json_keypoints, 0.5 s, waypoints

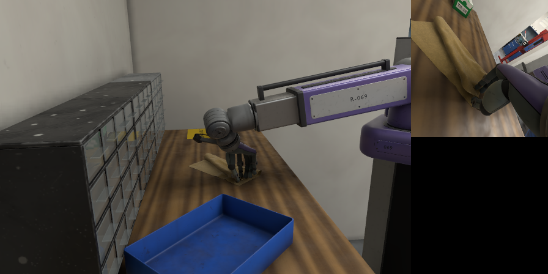R 341 -401 22, -5 8 -100, -99 -12 4, 19, tips 15 30 122, 21 64 123, 4 65 123, -13 65 120, -28 66 108. Camera 1093 163 423, -70 -66 -28, -68 73 -3
{"arm": {"points": [346.4, -410.8, 141.5, 360.1, -398.9, 21.3, 321.2, -403.6, 22.8], "thumb": [14.9, 30.3, 121.7], "index": [20.8, 64.4, 123.0], "middle": [3.8, 64.5, 123.0], "ring": [-12.5, 64.6, 119.7], "little": [-27.8, 66.4, 108.0]}}

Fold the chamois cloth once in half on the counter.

{"arm": {"points": [350.8, -408.7, 151.0, 364.3, -398.2, 30.7, 326.1, -403.1, 32.1], "thumb": [14.9, 30.9, 122.4], "index": [20.4, 64.0, 123.0], "middle": [3.9, 64.6, 123.2], "ring": [-12.5, 64.9, 119.7], "little": [-27.2, 66.6, 108.0]}}
